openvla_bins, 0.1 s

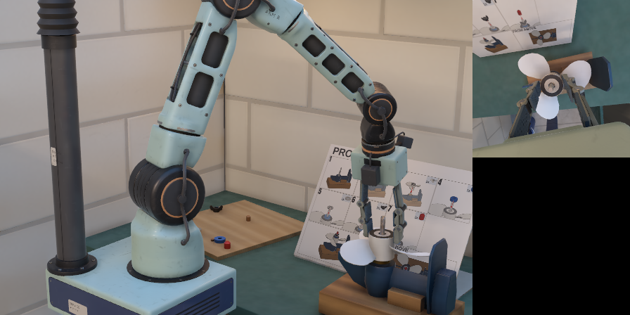R 301 146 1551, 13 89 44, 82 15 -55, 53. Base. Camera 744, 0 -96 -26

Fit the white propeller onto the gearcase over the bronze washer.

128 129 128 128 128 128 81 128 128 128
